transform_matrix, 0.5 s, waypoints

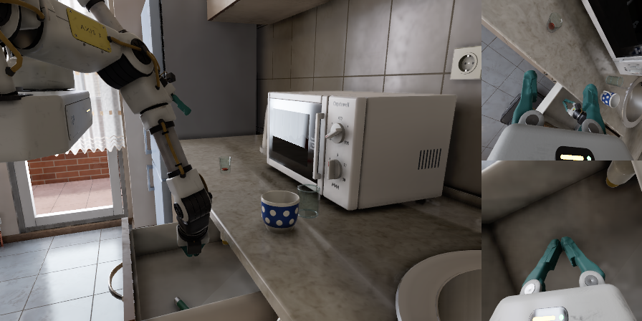R 364 69 764, 6 51 -86, 99 -11 0, 0. L 383 329 1085, 57 0 -82, 45 -83 31, 72. Camera 246 -656 1178, 32 92 -24, 95 -33 -1
right matrix: 0.092 0.994 0.056 0.364 0.852 -0.108 0.512 0.069 0.515 0.001 -0.857 0.764; gripper: 0.000
left matrix: 0.682 0.455 0.572 0.383 0.553 -0.833 0.002 0.329 0.478 0.315 -0.820 1.085; gripper: 0.072

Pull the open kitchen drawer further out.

right matrix: 0.084 0.995 0.053 0.363 0.863 -0.099 0.495 0.072 0.498 0.004 -0.867 0.733
left matrix: 0.682 0.454 0.573 0.382 0.553 -0.833 0.002 0.330 0.478 0.316 -0.820 1.085
